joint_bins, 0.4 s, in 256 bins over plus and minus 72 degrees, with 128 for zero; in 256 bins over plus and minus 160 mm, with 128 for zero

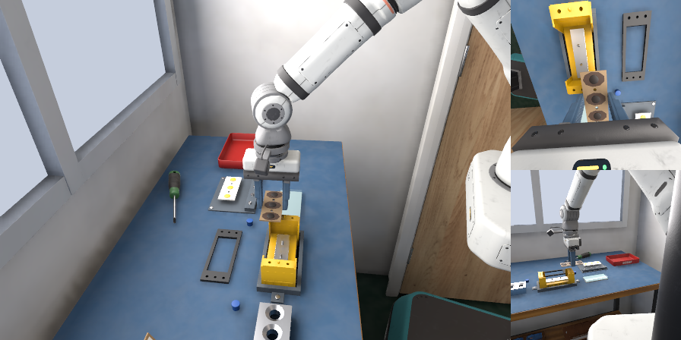R joints -29 40 94 0 46 -77, 563 281 891, 0 0 -100, 96 29 -1, 43. Torso joints 493. Camera 318 852 1371, 38 -76 -54, -90 -43 -3

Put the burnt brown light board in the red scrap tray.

144 133 121 128 130 113 92 128
